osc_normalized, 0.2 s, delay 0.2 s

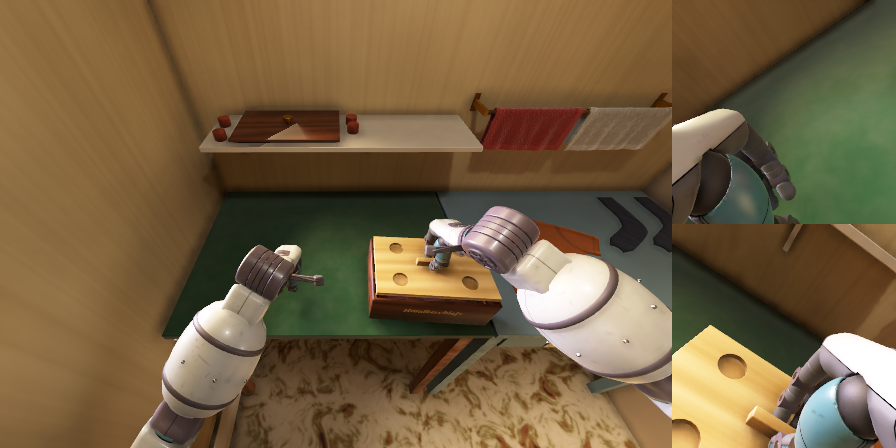R 579 -249 148, 2 -1 -100, 100 -6 2, 8, tips 22 46 152, 30 74 154, 6 75 154. L 580 117 50, 1 1 -100, -100 -5 -1, 17, tips 21 -39 153, 30 -76 154, 6 -77 154. Base. Head 0 46. Camera 188 0 682, 70 0 -72, 0 -100 0

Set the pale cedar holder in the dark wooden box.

[0.000, -0.002, -0.026, 0.000, 0.000, 0.000, 1.00, 0.000, 0.000, 0.000, 0.000, 0.000, 0.000, 0.000, 0.000, 0.000, 0.000, 0.000, 0.000, 0.000, 0.000, 0.000, 0.71, 0.000, 0.000, 0.000, 0.000, 0.000, 0.000, 0.000, 0.000, 0.000, 0.000, 0.000, 0.000, 0.000, 0.000]
